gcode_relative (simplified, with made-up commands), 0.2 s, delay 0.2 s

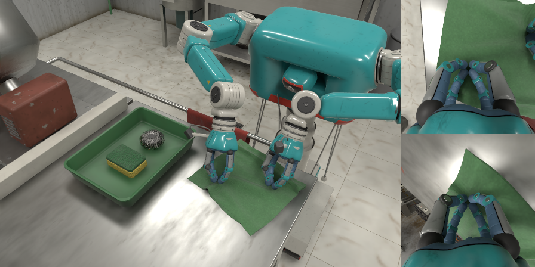R 662 -16 15, 49 21 -84, -82 43 -37, 9, tips 0 -12 123, 10 0 122, 0 10 122, -12 0 123. L 597 110 15, 54 -2 -84, 57 -73 38, 8, tips 0 12 123, 11 0 123, 0 -10 122, -11 0 123. Camera 1172 270 672, -63 -42 -65, -55 83 0

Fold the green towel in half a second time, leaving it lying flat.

T1 G91 G1 X-9.5 Y-3.5 Z0.1 A0.0 B0.1 C-4.5 S13.6
T1 M100 (index) 1.0 0.0 1.0
T1 M100 (middle) 0.0 1.0 0.2
T2 G91 G1 X22.1 Y1.0 Z0.1 A0.3 B0.3 C-4.5 S13.8
T2 M100 (middle) 0.0 -0.5 1.1
